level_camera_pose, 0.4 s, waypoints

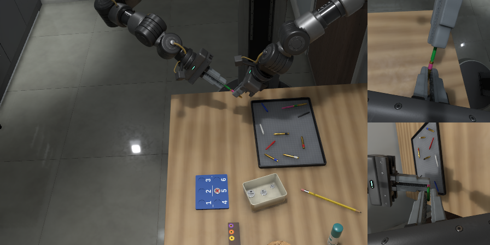R 26 958 990, 76 57 -30, -62 78 -9, 9. L 79 985 970, -53 82 21, 37 0 93, 6. Camera 1106, -8 75 65, 99 10 0
R507739498576557470438578491009 L520746492447582521537500593006

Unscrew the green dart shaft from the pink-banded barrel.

R507740497576557470438577488000 L520746492447582521537500593000
